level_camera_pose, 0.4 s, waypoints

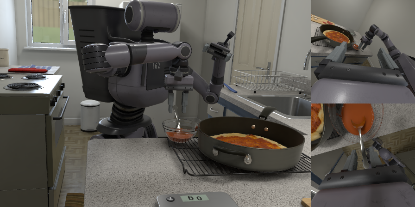R 90 264 1067, 1 100 0, -100 1 -9, 37. L 268 76 1354, -32 7 -95, -90 -34 28, 94. Camera 1280, 1 23 97, 100 -5 0
R523566517501600500400501491037 L567519589468507405410466528094

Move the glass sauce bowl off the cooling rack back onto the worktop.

R521556511509599496403508477037
